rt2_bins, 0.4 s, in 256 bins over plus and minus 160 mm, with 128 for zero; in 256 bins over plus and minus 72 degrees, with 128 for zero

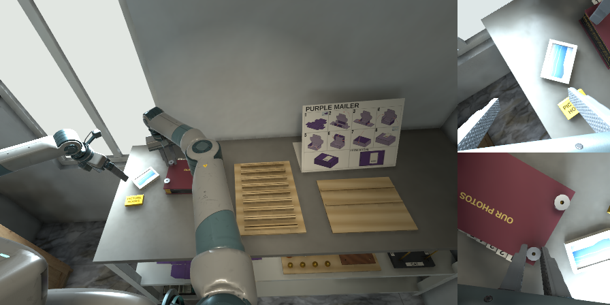R 757 33 67, 0 0 -100, -29 96 0, 24. L 671 263 112, 23 -10 -97, -39 -92 0, 128. Base. Camera 32 -274 907, 67 4 -74, -2 -100 -6

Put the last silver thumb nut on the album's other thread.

0 128 128 128 128 128 108 255 128 128 128 128 128 128 0 128 128 128
